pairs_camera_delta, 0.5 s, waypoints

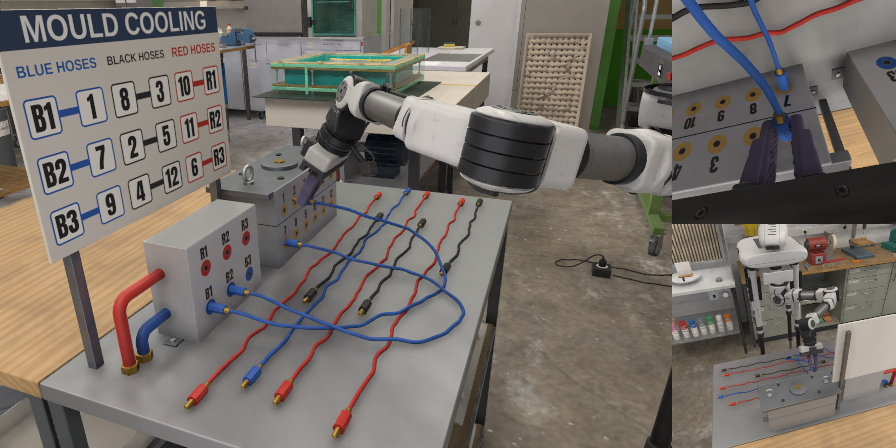R -59 -51 1020, -44 74 51, -39 35 -85, 14. Base. Camera 489, -2 -92 -38

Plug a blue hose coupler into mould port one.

position x=-11 y=+20 z=+11 rotation rx=-0.4 ry=-0.4 rz=+0.0 grip=-14 | base forward=+0 left=+0 turn_left=+0.0
